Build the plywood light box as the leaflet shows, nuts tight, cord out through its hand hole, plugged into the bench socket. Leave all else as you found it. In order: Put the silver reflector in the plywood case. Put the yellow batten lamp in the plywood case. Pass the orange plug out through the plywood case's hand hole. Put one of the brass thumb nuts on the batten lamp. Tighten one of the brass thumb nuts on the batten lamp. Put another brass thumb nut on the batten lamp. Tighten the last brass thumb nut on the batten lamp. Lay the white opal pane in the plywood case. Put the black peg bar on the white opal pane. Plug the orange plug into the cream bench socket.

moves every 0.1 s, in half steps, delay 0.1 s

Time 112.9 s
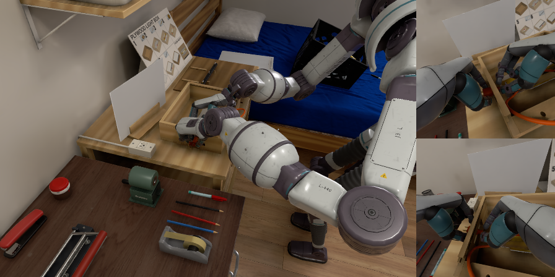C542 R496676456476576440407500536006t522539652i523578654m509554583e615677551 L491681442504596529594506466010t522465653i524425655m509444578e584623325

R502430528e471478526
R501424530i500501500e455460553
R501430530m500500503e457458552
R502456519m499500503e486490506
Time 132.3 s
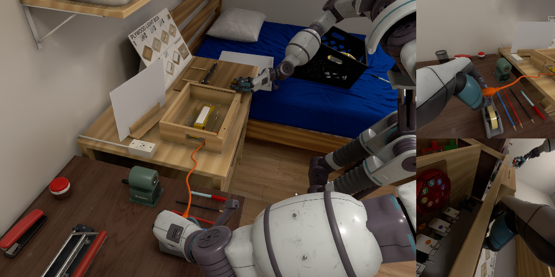C542 R541689563407518532467500405023t521527653i522589655m509554591e667612636 L488671348509584553596506474010t522465653i524425655m509444578e603568306

Re477482506
Re477482506
Re475482505 Lt502476493
R501500498e475482505
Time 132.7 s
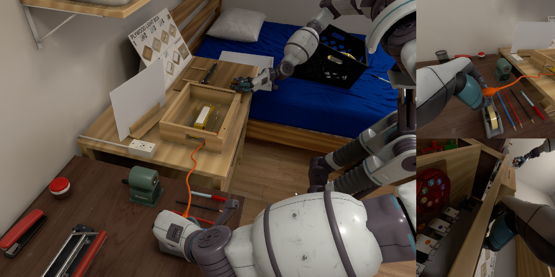C542 R541689563407518532467500405024t521527653i522589655m509554591e662608637 L488671348509584553597505474010t522465653i524425655m509444578e602568306

Re476482503
Re474482502
Re474482502
Re471482503
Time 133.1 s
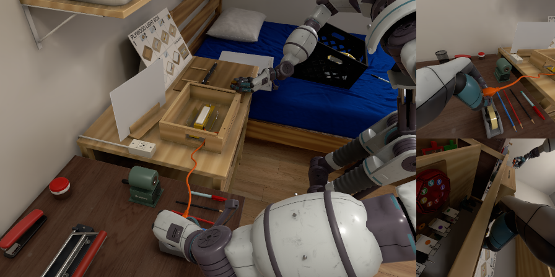C542 R541689563407518532467500405024t521527653i522589655m509554591e657604638 L488671348509584553597506474010t522465653i524425655m509444578e602568306

R500500500500500500500e470480502
Re474480502
R500486500497500492500
R503468499495500484500t501499500i500501500m500501502
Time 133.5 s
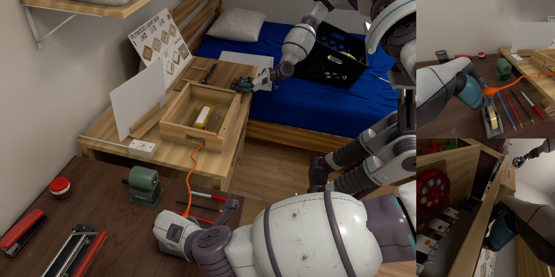C542 R541689563407519532468500405024t521527653i522589655m509554591e653600639 L488671348509584553597506474010t522465653i524425655m509444578e603568306

R504454500494500481500
R504450500494500481500
R499440502493500478500m500500501e529448510
R495428502492500476500e525442508
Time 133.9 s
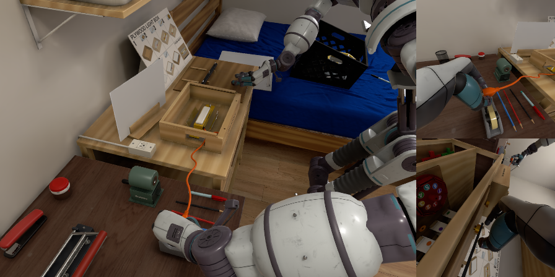C542 R542680563411533531467500406025t522526653i522590655m509555592e660590641 L488671348509584553597506474010t522465653i524425655m509444578e603568306

R493426501492500476500e524438510
R493432501493500478500
R493442501493498483500
R497470501
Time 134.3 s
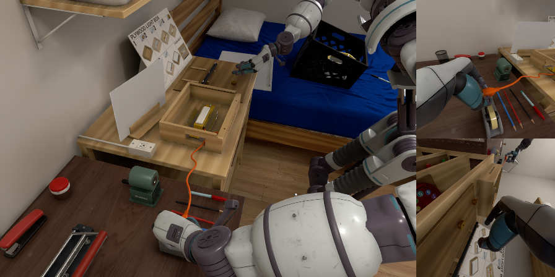C542 R541665563417548528468500405025t522526653i522590655m509554593e664579642 L488671348509584553597506474010t522465653i524425655m509444578e603568306

hold
hold
hold
hold
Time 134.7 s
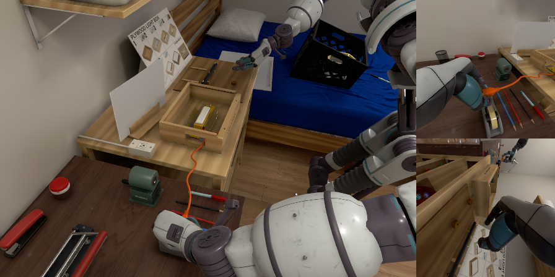C542 R540663563418551527468500405025t522526653i522590655m509554593e664578642 L488671348509584553597506474010t522465653i524425655m509444578e602568306

hold
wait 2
R499500497
R498498495498500499500
R497496489496498500500
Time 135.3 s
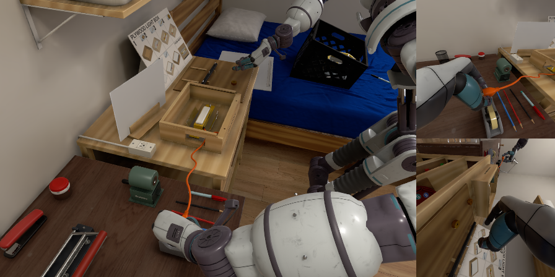C542 R540663563418551527468499405025t522526653i522590655m509554593e663578642 L488671348509584553597506474010t522465653i524425655m509444578e603568306

R497494485495496502500
R495492479495494502500
R493490474493492501500
R493490470488492501500
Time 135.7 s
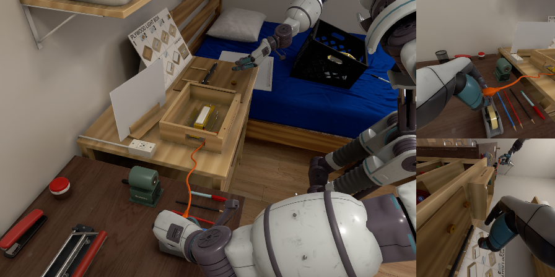C542 R539661558417551521472495404025t522526653i522590655m509554593e662579642 L488671348509584553597506474010t522465653i524425655m509444578e603568306

R494490463488490501500
R494486459488488501500
R493484456487486500500
R497486453486486497500
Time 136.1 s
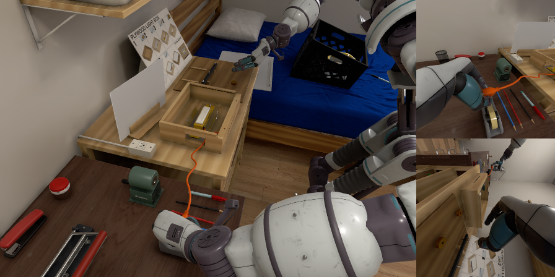C542 R538659549416553510480486403025t522526653i522590655m509554593e660582642 L488671348509584553597506474010t522465653i524425655m509444578e603568306

R498486452486484497500
R500486448484484496500
R501488449485484494500
R504488448486482493500
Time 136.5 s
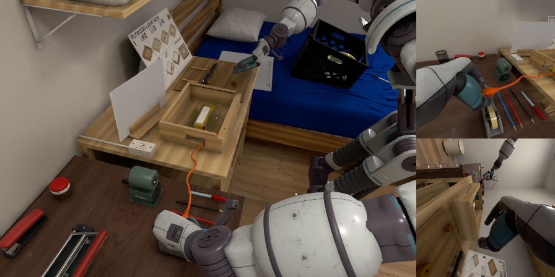C542 R538656538417556495490476404025t522526653i522590655m509554593e657586641 L488671348509584553597506474010t522465653i524425655m509444578e602568306

R506490449487482491500
R508492450488484489500
R509492451488484487500e486534493
R510492454489484486500e490542493
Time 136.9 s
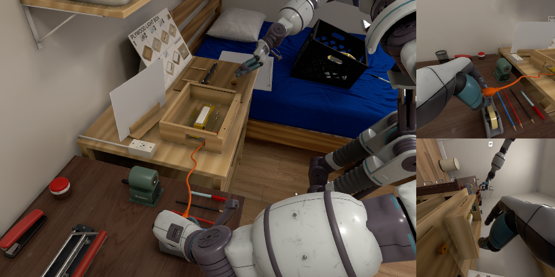C542 R539654526424561479500467406025t522526653i522590655m509554593e654592640 L488671348509584553596506474010t522465653i524425655m509444578e603568306

R514496460490486479500e491544491
R516496461490490475500e489542490
R515496467491492473500e490544488
R515498474495496470500e493544487
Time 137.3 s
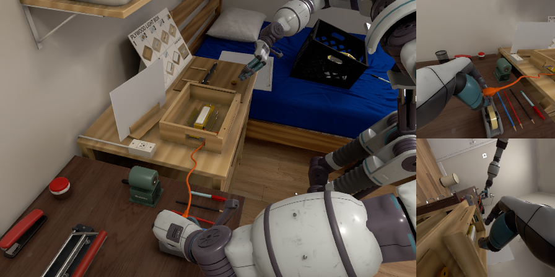C542 R543654518437571469501461408025t522526653i522590655m509554593e651601638 L488671348509584553597506474010t522465653i524425655m509444578e603568306

R512498481498500470500e493544487
R508498488498504470500e493540487
R506502496499508468500e496542487
R504500505500514469500e498540486
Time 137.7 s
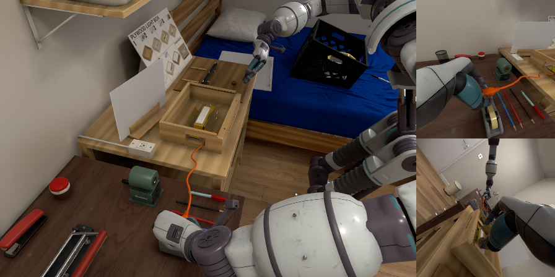C542 R546654515454583469490460409025t522526653i522590655m509554593e650610635 L488671348509584553597506474010t522465653i524425655m509444578e603568306

R500502513503518468500e501540485
R495502518502522470500e501540485
R492502525502528470500e506540485
R492504529504532471500e508542484
